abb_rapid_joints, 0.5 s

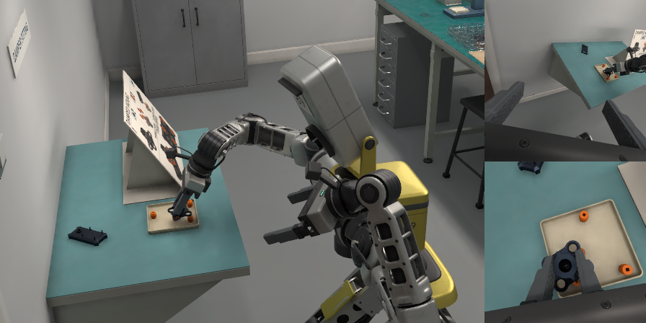R joints 79 60 -64 126 -114 96 64, 452 -239 62, 52 -6 -85, -8 -100 2, 28. L joints 23 86 54 124 -53 92 26, 258 281 325, 68 -53 -50, -55 -83 13, 110. Torso joints 222. Base. Camera 448 1314 1011, -10 -88 -47, -99 15 -6
T_ROB_R: MoveAbsJ [79.4,59.8,-63.7,126.2,-114.1,95.6,64.3], vmax, fine, tool0;
T_ROB_R: g_MoveTo 28.2;
T_ROB_L: MoveAbsJ [23.1,85.9,54.0,123.7,-53.1,91.8,25.7], vmax, fine, tool0;
T_ROB_L: g_MoveTo 110.0;
Set_torso [222.3];
Set_base [0.0,0.0,0.0];

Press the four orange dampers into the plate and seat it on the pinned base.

T_ROB_R: MoveAbsJ [76.1,68.6,-62.2,124.5,-113.0,89.0,56.1], vmax, fine, tool0;
T_ROB_R: g_MoveTo 0.0;
Set_base [-0.2,0.0,0.0];
